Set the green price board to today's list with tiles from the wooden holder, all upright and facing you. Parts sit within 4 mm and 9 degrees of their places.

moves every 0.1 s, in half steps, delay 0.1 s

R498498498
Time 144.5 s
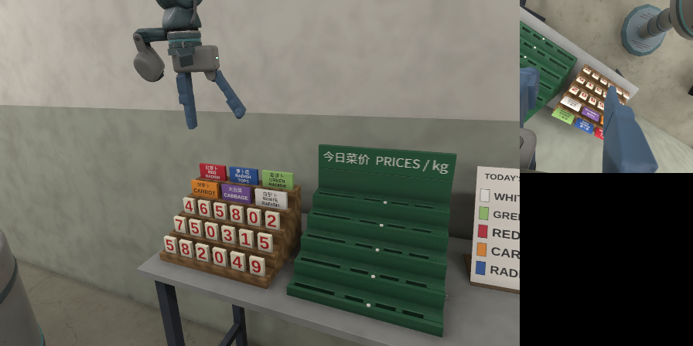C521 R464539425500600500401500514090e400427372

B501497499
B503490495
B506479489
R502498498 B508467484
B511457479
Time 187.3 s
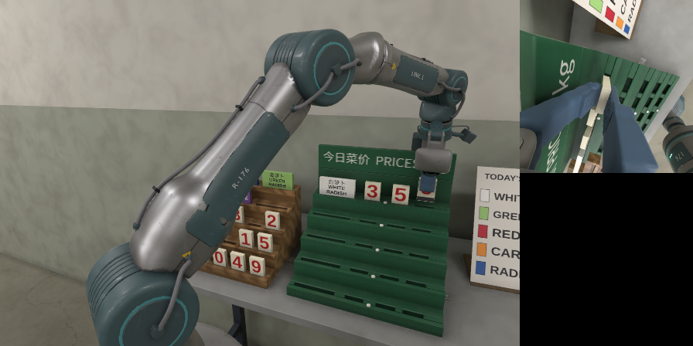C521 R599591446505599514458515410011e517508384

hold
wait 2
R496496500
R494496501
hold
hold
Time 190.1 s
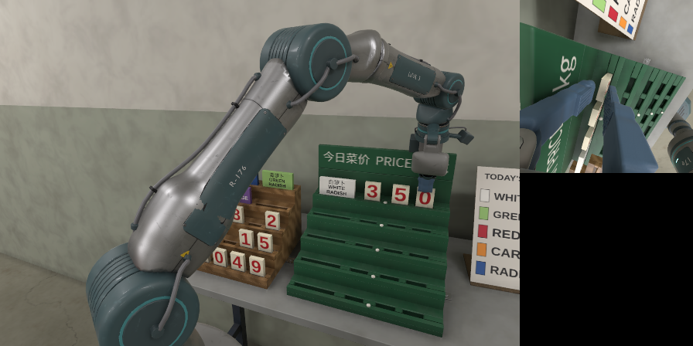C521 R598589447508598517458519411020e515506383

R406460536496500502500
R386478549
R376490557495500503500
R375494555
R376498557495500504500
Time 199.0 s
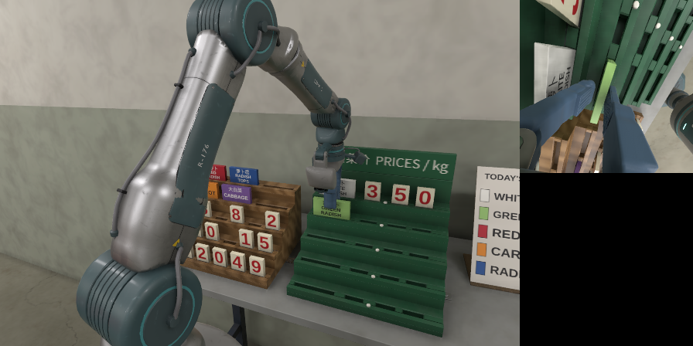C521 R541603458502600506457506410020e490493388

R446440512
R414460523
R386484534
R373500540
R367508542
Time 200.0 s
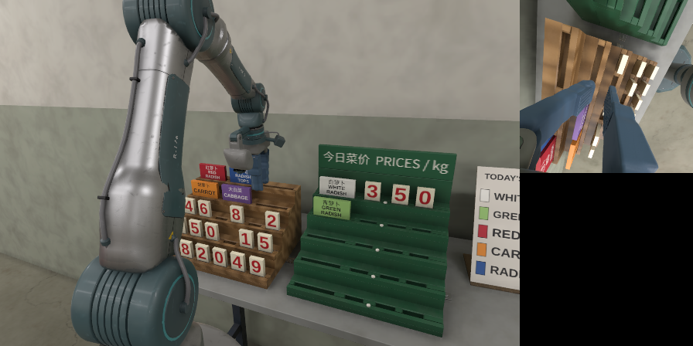C521 R486596475504600505457506410020e466488389

R367510543
R367512543
R368512540
R368512540
R377514538
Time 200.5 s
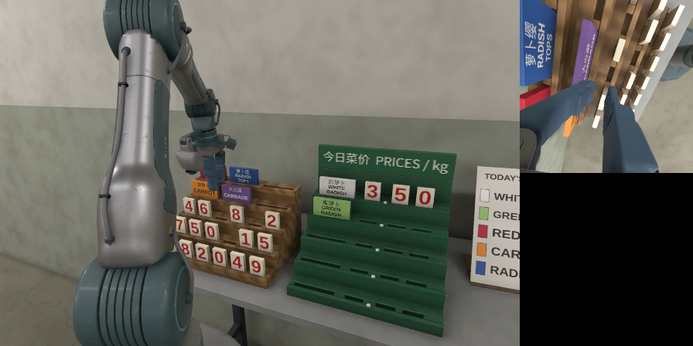C521 R453600486504600505457506410020e453492397

R391524536
R418530528
R450532517
R479524508
hold
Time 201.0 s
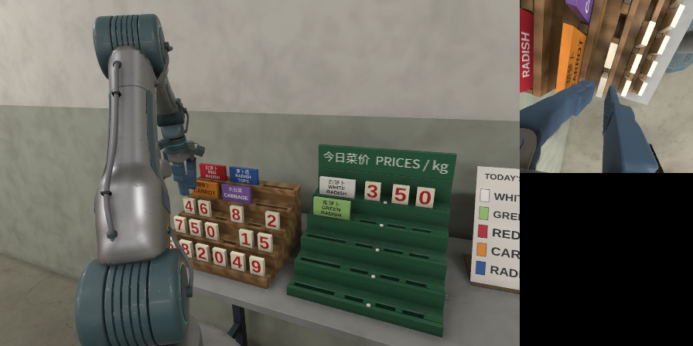C521 R435606492504600505457506410020e446497404

hold
R501498497501500502500
hold
R501500497
R504512498
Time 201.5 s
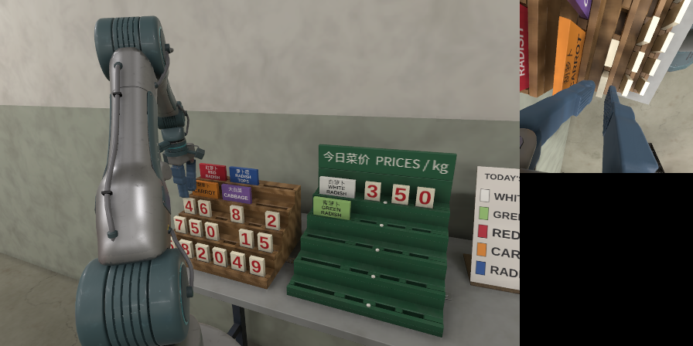C521 R434607492502600505457506410020e446498405

R504526498
R502538499
R502540499
R502532499
R502522499
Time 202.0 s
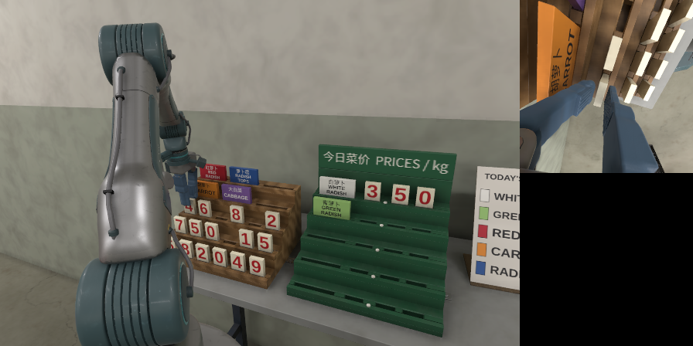C521 R435616493502600505457506410020e445501408

R502508499
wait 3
R501498497
hold
hold
R503498496
hold
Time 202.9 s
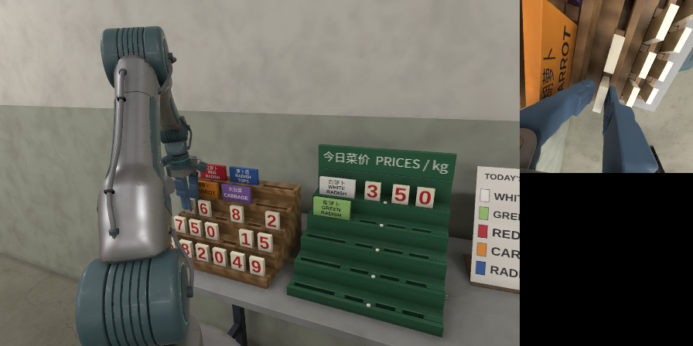C521 R435618493502600505457506410020e445502409

hold
hold
R501496497500500500480
hold
hold
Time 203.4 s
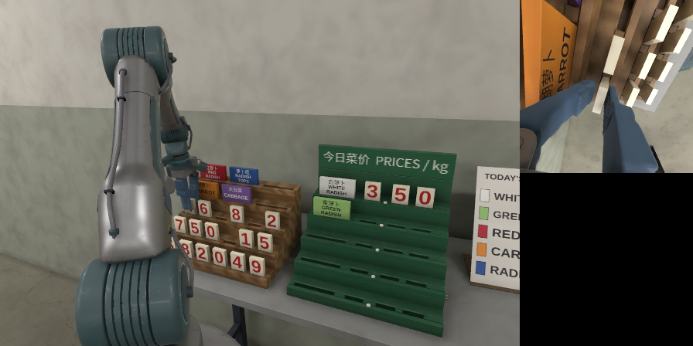C521 R435618493502600505457506410011e445502409

hold
R500484496
R500460496
R503430492
R508410489
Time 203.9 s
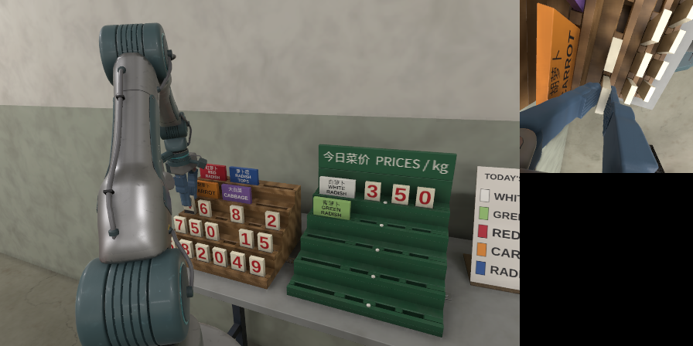C521 R435613493502600505457506410011e446501408

R529408482
R559422475
R591446464
R615468457
R626482452
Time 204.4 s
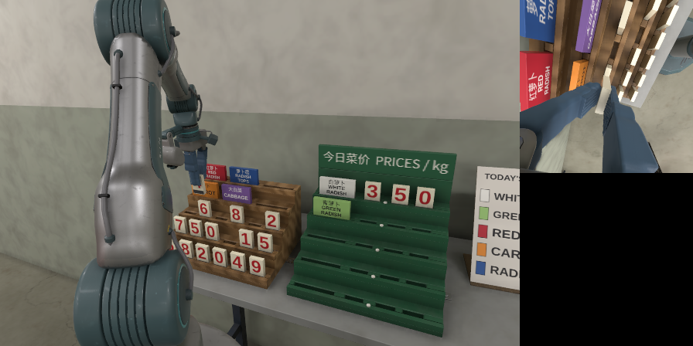C521 R449595487502600506457506410011e451492397

R630486452
R630486452
R630488452
R630488452
R630488452
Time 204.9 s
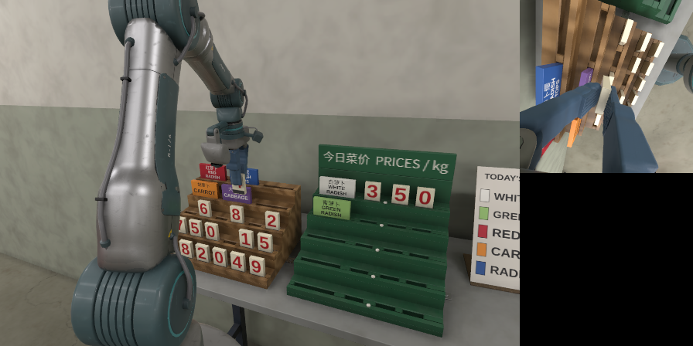C521 R484592474501600506457506410011e465486386

R630488452
R630488452
R631488454
R631488454
R631488454
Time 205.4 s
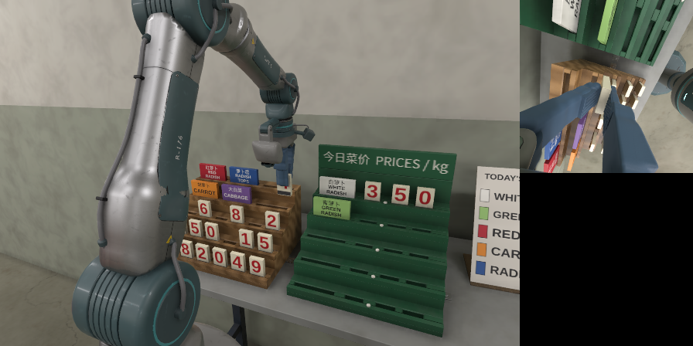C521 R514590464501600506457506410011e474486382

R630488452
R631488454
R629490455
R623498456
R616510459
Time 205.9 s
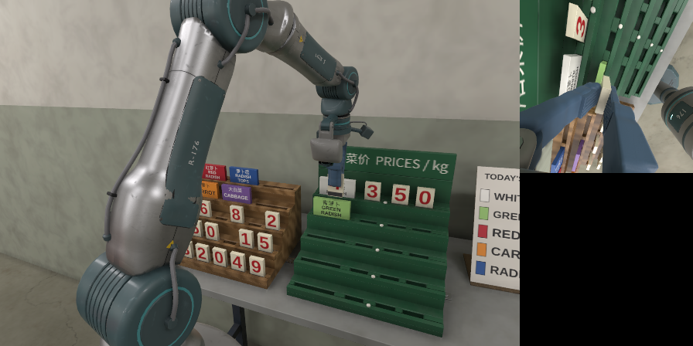C521 R546587453501600506457506410011e486489381

R592530470
R563554484
R531562494
R511552499
R500532500
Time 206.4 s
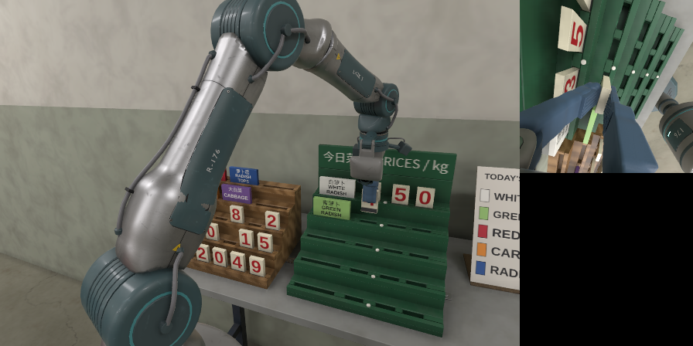C521 R564598448501600505457505410011e499495383

R497514499
hold
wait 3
R496496500
R494496501
hold
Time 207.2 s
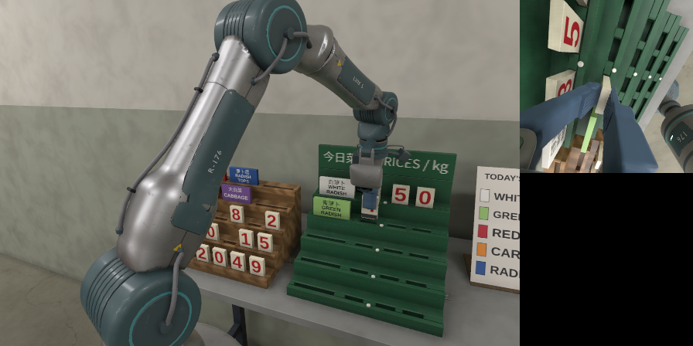C521 R564601448502600506457506410011e500496384

hold
hold
R498506501499500498500
R498516501
R496522502499500498500
R497522499
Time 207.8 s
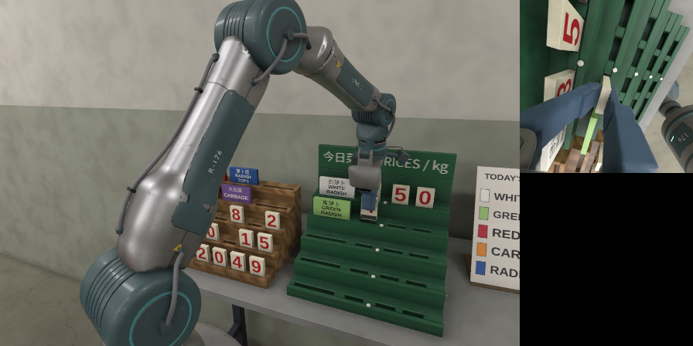C521 R564604448503600505457506410011e500497385

R497518499501500497500
R497516499
hold
hold
hold
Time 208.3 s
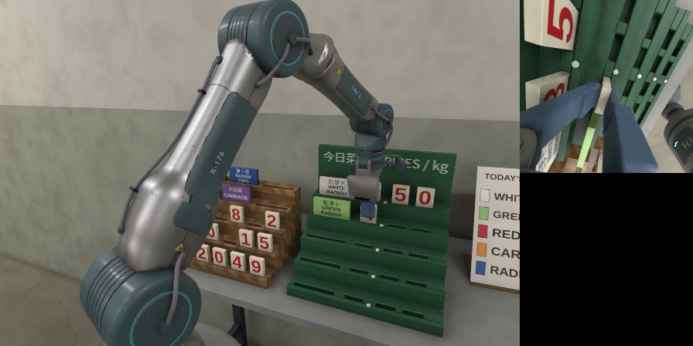C521 R564608448504600505457506410011e501498386

R497498499500500500510
R497498499500500500509
hold
hold
R497492499
R496472497
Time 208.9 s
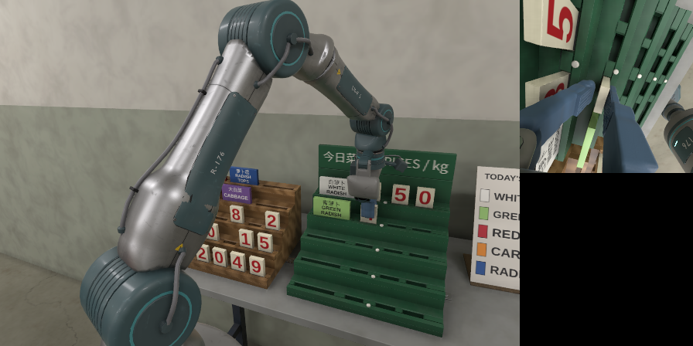C521 R564608448503600505457506410020e501498386

R494450496
R484434499
R466434503
R433450514
R405470523
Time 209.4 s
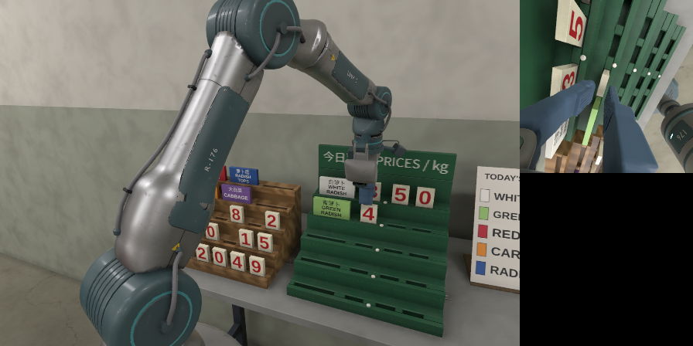C521 R561597448504600505457507410020e496494383

R382492531
R373504536
R369510537
R369510537
R371512537
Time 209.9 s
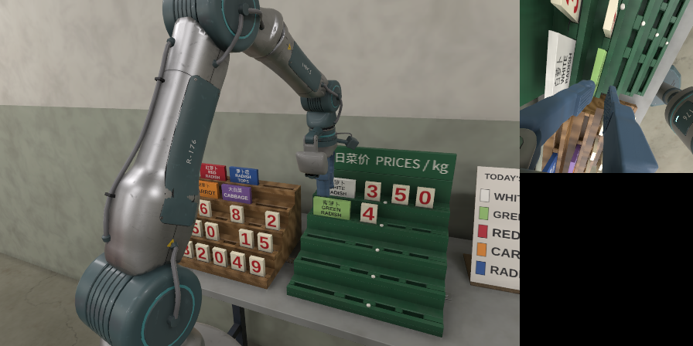C521 R533595456504600505457506410020e482488382

R371512537502500504500
R371512537
R371512537
R371512537
R373514536
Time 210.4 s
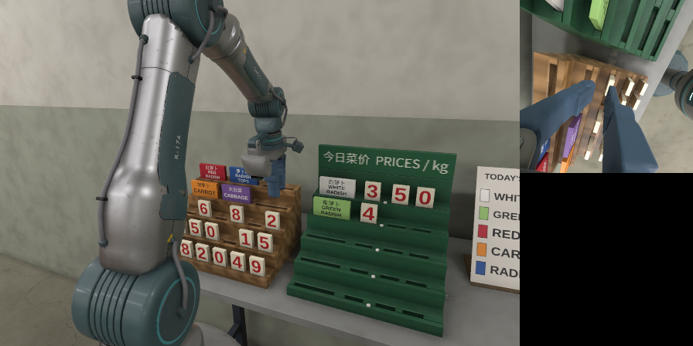C521 R501598466504600505457506410020e470486384

R385522533
R405530528
R439534520
R469530510
R492518502
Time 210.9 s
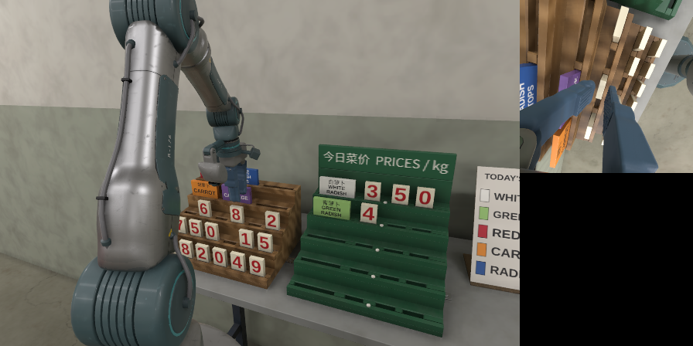C521 R474605474504600505457506410020e462489391

hold
hold
R501498497501500502500
hold
R502504499
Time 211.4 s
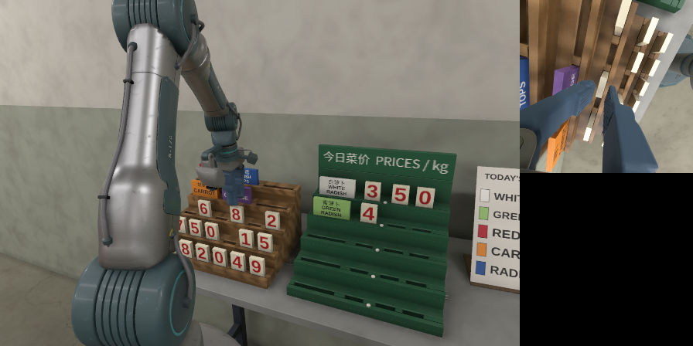C521 R474607474503600505457506410020e462489392

R502518499
R503532501
R501542502
R500538500
R499528498
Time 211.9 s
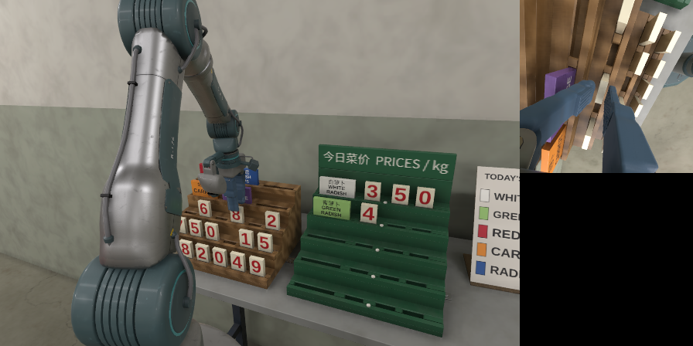C521 R474613474503600505457506410020e463491395

R501514497
R502504499
hold
hold
hold
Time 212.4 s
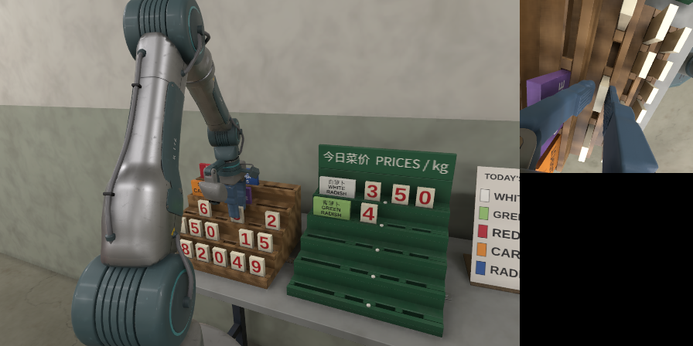C521 R474618475503600506457506410020e463492397

hold
hold
R503498496
hold
hold
R501496497
hold
hold
R501498497500498500480
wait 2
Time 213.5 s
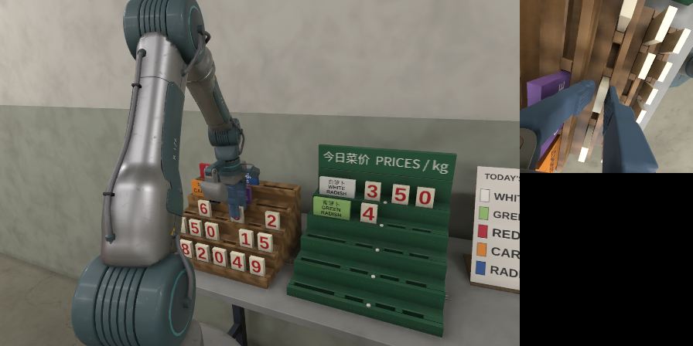C521 R475617474503600506457506410020e463492397

hold
hold
hold
R500484496
R500458496
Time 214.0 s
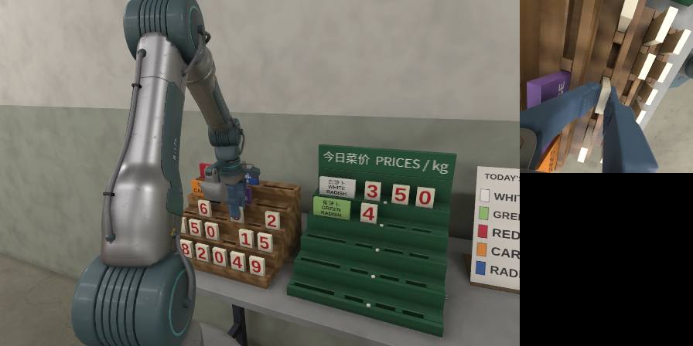C521 R475617474503600505458506410011e463492397

R501430493
R508410490
R529410482
R563422473
R594446465
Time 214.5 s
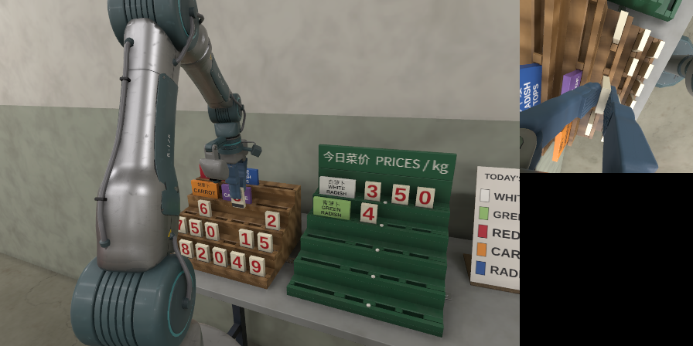C521 R478599472502600506458506410011e463487388

R618466461
R628480457
R631484455
R633486454499502498500
R634486456
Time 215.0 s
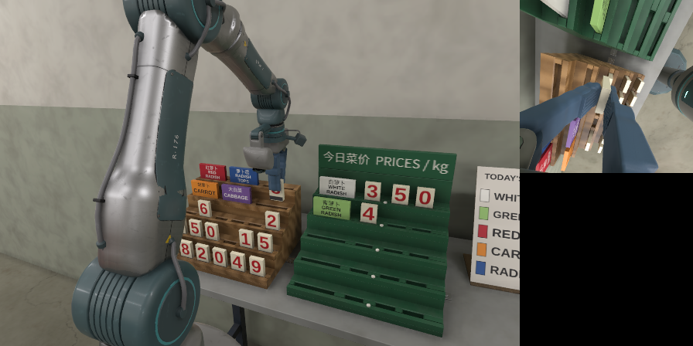C521 R508592462501600506458506410011e471485381

R634488456
R632488456
R632488456
R633486458
R633488458
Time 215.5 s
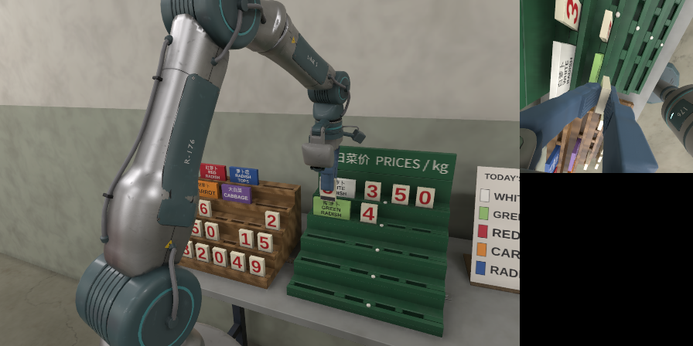C521 R545589451501600506457506410011e487488379

R632488456
R626496458
R617508463
R595530471
R563552484
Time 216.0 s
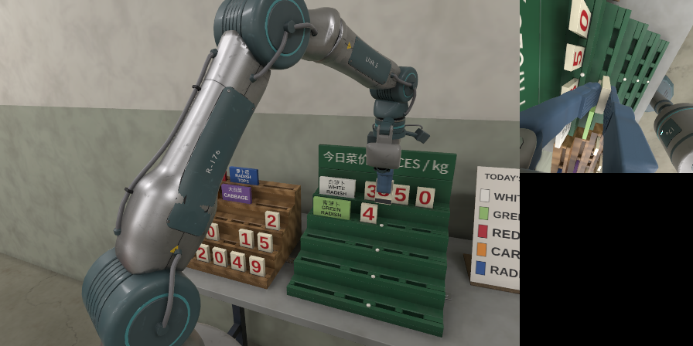C521 R574589442501600506457506410011e500495380

R532560494
R511552499
R500534500
hold
hold
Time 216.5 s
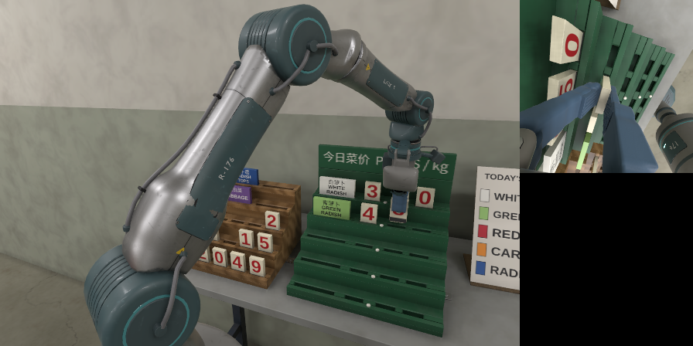C521 R580601440502600506457506410011e508501383

hold
R497498499
hold
hold
R496498500
hold
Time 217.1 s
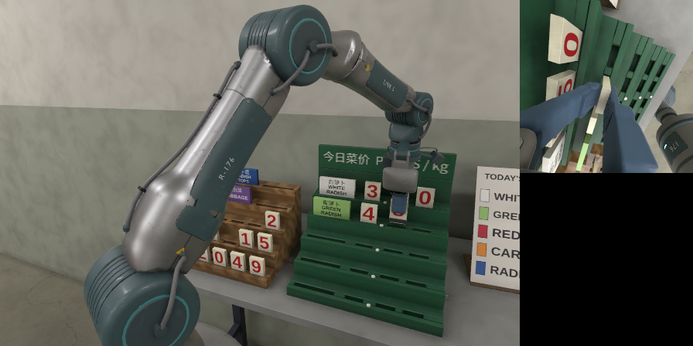C521 R580602441502600506457506410011e508501383

hold
R496496500
hold
hold
R497506499
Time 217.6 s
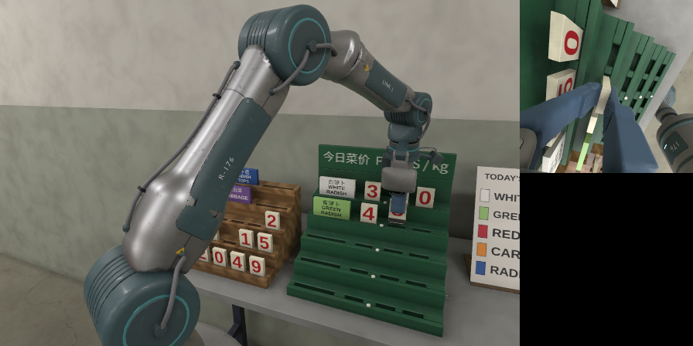C521 R580601441502600506457506410011e508501383

R497514499
R497520499
R497520499
R497518499
R497514499
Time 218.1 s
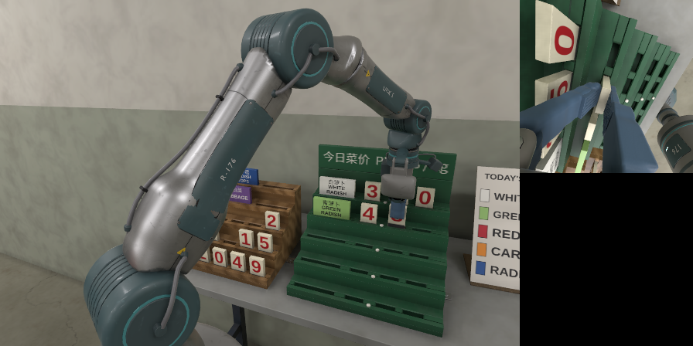C521 R580606441502600506457506410011e509502384

R497506499499500498500
hold
hold
R497498499500500500510
R497498499500500500509
hold
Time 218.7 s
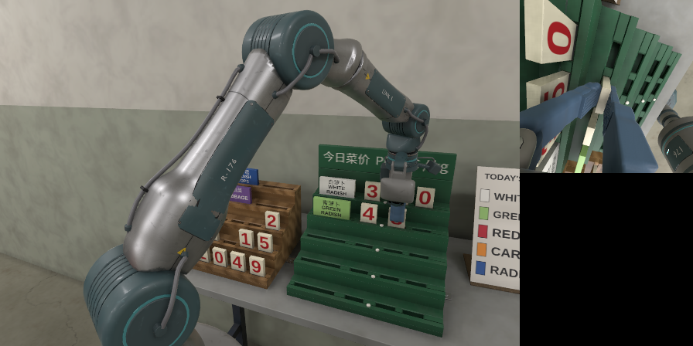C521 R580608441503600505457506410011e510502384

hold
R497492499
R496470497
R494446496
R481432498
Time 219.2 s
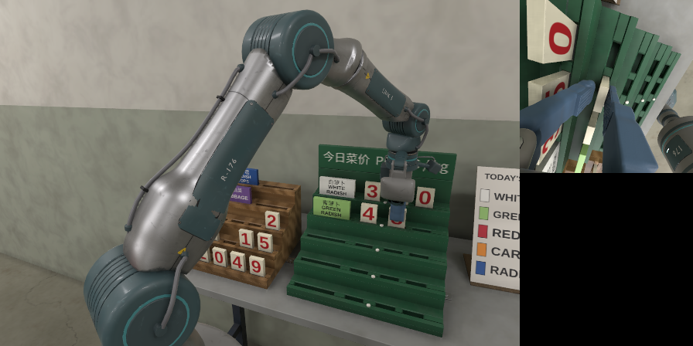C521 R580606441502600505457506410020e509502384

R461436503
R425456511
R393478522
R371500526
R365512528
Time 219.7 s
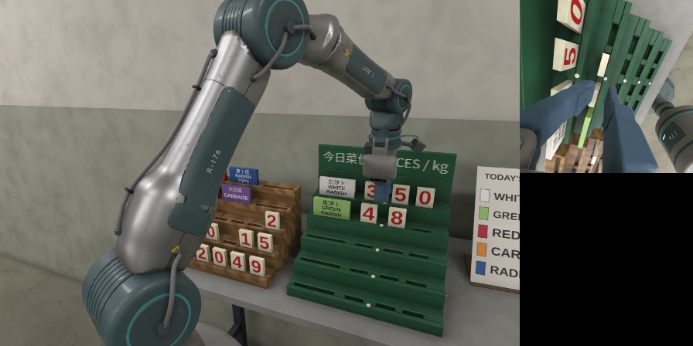C521 R563594444503600505457506410020e495492380

R362520527
R361520528
R361520528
R362518530
R363520529
